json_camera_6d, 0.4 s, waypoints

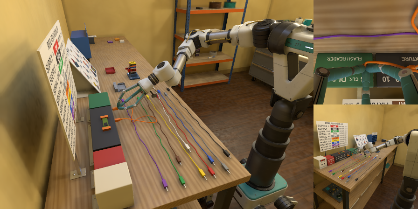R -189 9 958, -79 62 6, 2 12 -99, 0, tips 0 -7 199, 5 3 200, -2 2 199. Base. Camera 567, 0 -85 -53
{"arm": {"position": [-0.189, 0.009, 0.958], "rotation": [0.617, 0.779, 0.110, 0.024, 0.121, -0.992], "gripper": 0.000, "thumb": [0.000, -0.007, 0.199], "index": [0.005, 0.003, 0.200], "middle": [-0.002, 0.002, 0.199]}, "base": [0.000, 0.000, 0.000]}

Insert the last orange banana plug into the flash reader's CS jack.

{"arm": {"position": [-0.205, 0.008, 0.950], "rotation": [0.617, 0.779, 0.110, 0.024, 0.121, -0.992], "gripper": 0.000, "thumb": [0.000, 0.001, 0.197], "index": [-0.004, -0.002, 0.195], "middle": [0.006, -0.003, 0.196]}, "base": [0.000, 0.000, 0.000]}
